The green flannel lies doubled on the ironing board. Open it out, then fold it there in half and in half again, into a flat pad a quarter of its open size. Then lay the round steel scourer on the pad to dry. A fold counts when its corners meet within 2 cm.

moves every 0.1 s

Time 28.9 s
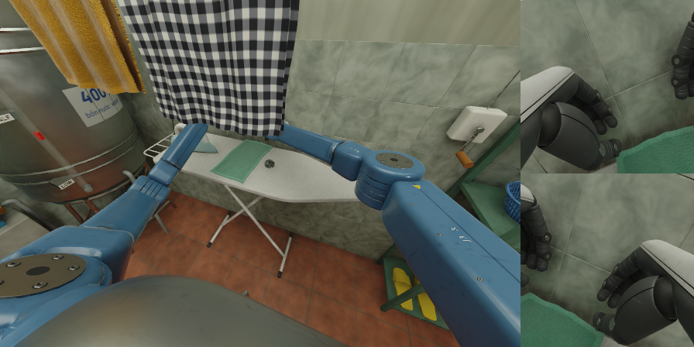C541 R508621473486586549529456585019t521546676i530586678m506587678r482587672l461590655e572568324 L473620490543586527466543416019t521454677i530413678m506413678r482413673l461410655e401611348

R492496473496497499500e514499498 L487496475498502504500m500498500
R487495463495496498500e517496498 L481494464497503506500
R484496455494495498500e521493497 L476494456497504508500
R483495452492495498500e518492497 L475494454496504508500
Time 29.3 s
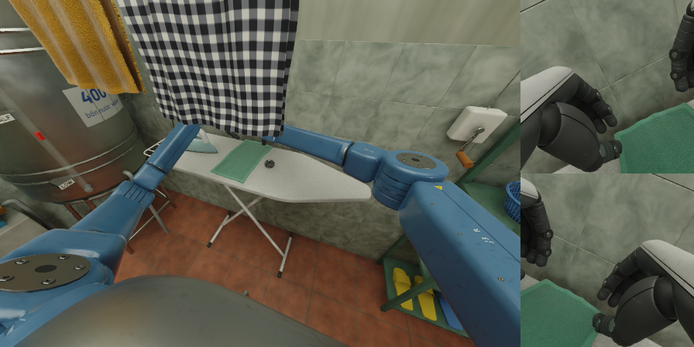C541 R503620459485589544524461589022t521545676i530588678m506588678r482589672l461592655e583566322 L465619476536590524460538417022t521455677i530412678m506411678r482410673l461408655e388611341

R483497451491495498500 L475497453495505508500
R482498452491495498500 L474498454495505508500
R481502452491495496500 L474501454495505508500
R480503451490495494500 L474502454495506509500
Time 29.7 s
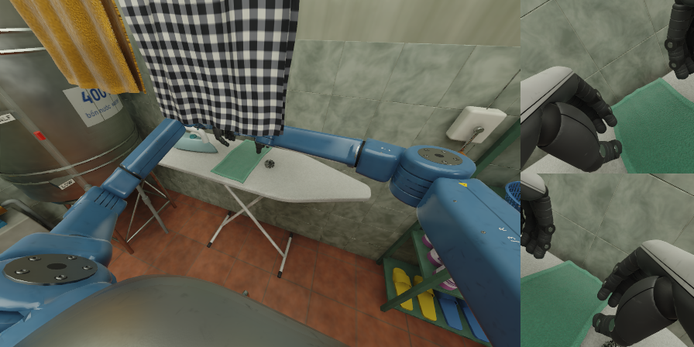C541 R496620438487593533518469594022t521545676i530588678m506588678r482589672l461592655e591562321 L454620457526595518451529417022t521455677i530412678m506411678r482410673l461408655e371607331

R479504450489495493500 L475503454496507509500
R478505451489496493500 L475504454496507509500
R478507452489496493500e488497503 L475505455496507509500
R479508453490496493500e487514503 L476506457496506509500e471474479
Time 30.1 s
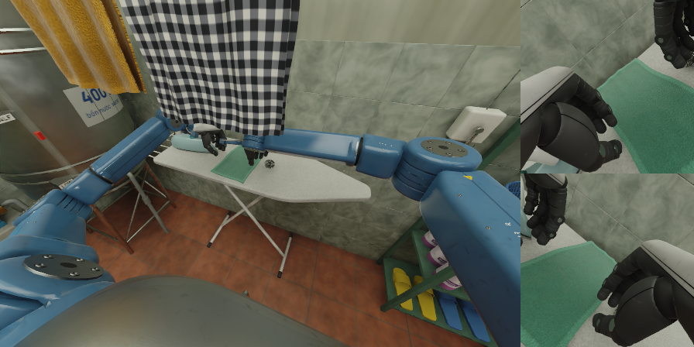C540 R489623420493597522511479597022t521545676i530588678m506588678r482589672l461592655e589558322 L444622440516598513442520421022t521455677i530412678m506411678r482410673l461408655e356599319

R483507461491496494500e488516502 L480505464496505507500
R488504471493497496500e487507503 L485503473496504505500
R493502483 L491502483497503503500
R497501492498499499500
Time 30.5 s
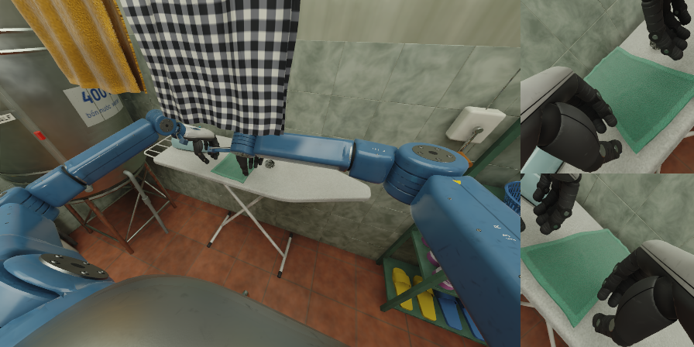C540 R483626405500599512505488599022t521545676i530588678m506588678r482589672l461592655e587562323 L437624426507599509436511424022t521455677i530412678m506411678r482410673l461408655e347589312

R500500497
hold
L501498498
hold
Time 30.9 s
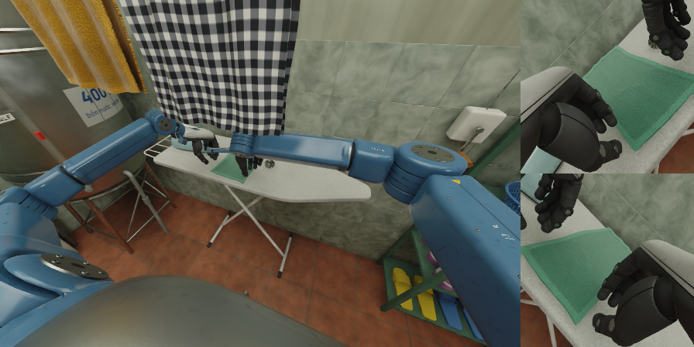C540 R482626404501599511505489599022t521545676i530588678m506588678r482589672l461592655e587562323 L436625425507599507435510425022t521455677i530412678m506411678r482410673l461408655e347589312

hold
R500498499
hold
R500499499
R500499499
L500498498
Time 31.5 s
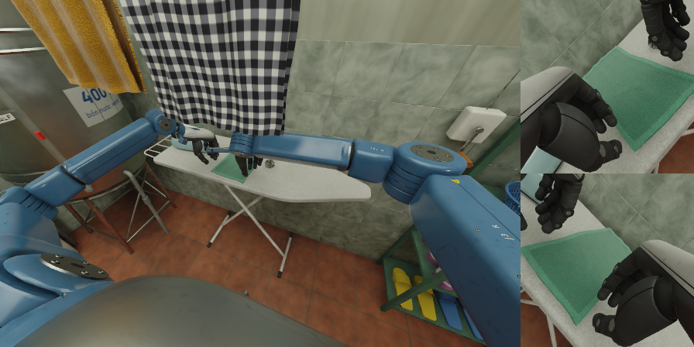C540 R482626404501599510505490599022t521545676i530588678m506588678r482589672l461592655e586562323 L436625425507599507435510425022t521455677i530412678m506411678r482410673l461408655e347589313

R499499499 L500499498
R495505503 L506505497
R489512507 L512512496
R486520509 L515520495
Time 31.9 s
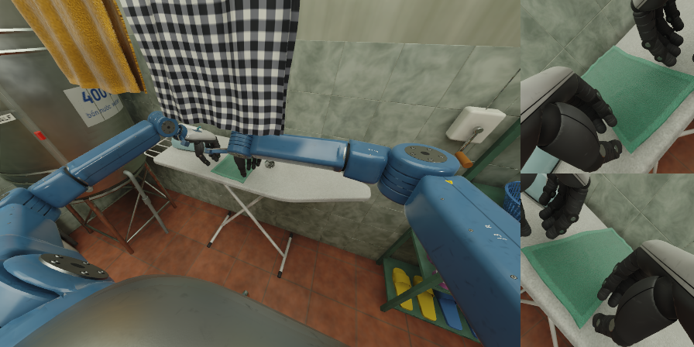C540 R480629406501599510505490599022t521545676i530588678m506588678r482589672l461592655e583563323 L438627425507599507435510425022t521455677i530412678m506411678r482410673l461408655e348591313

R486523509 L515524495
R491520505 L510522495
R496514501 L505514497
R500506498 L502506497
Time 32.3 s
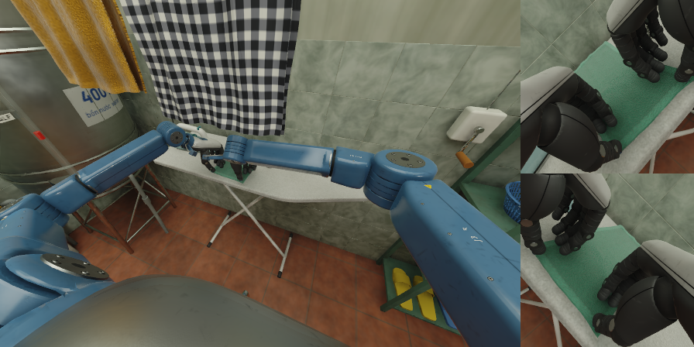C541 R475638408501600510505490599022t521545676i530588678m506588678r482589672l461592655e577567324 L443636424507599507435510425023t520456677i530412678m506411678r482410673l461408655e350596312

R501501498 Lt501500500
Rt501499501 L500503499
Lt503501500
R500501499
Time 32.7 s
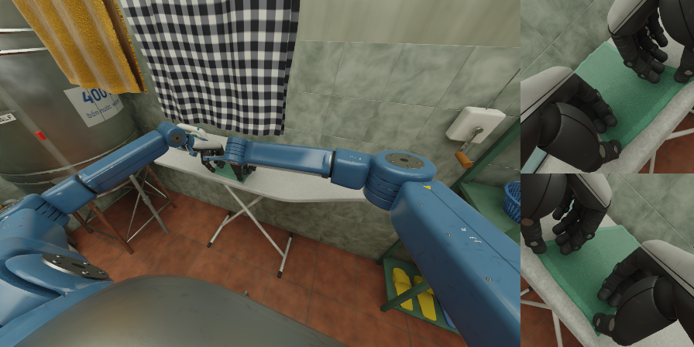C540 R475638409500599510505490599021t521545676i530588678m506588678r482589672l461592655e577568324 L443636424507600507435510425022t520455676i530412678m506411678r482410673l461408655e350596313

L501502498t503502501
L501501498
hold
Rt502498501 Lt504502501
L500501498
hold
Rt501501500i500498500m500498500r500499500l500497500 L501501498t502499500i500502500m500502500r500502500l500501500
Rt501505500i500495500m500495500r500495500l500494500 L501501498t501495500i500506500m500505500r500505500l500505500
R501502499m500495500
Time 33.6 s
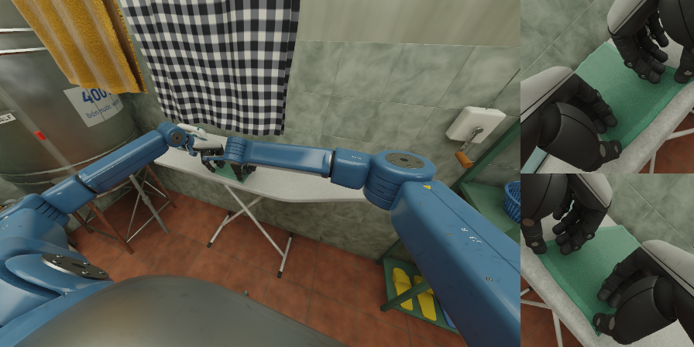C540 R475638409500599510505490599019t520546677i530586678m506586678r482588673l461589655e577568324 L443636424507600507435510425020t520455677i530414678m506413678r482412673l461409655e350596313

Rt501505500i500495500m500495500r500495500l500494500 Lt501495500i500506500m500505500r500505500l500505500
Rt501501500i500495500m500495500r500495500l500494500 Lt501494500i500506500m500505500r500505500l500505500
R501502500i500495500m500495500r500495500l500494500 Lt501494500i500506500m500505500r500505500l500505500
Ri500494500m500495500r500495500l500494499 Lt501493500i500506500m500505500r500505500l500505500
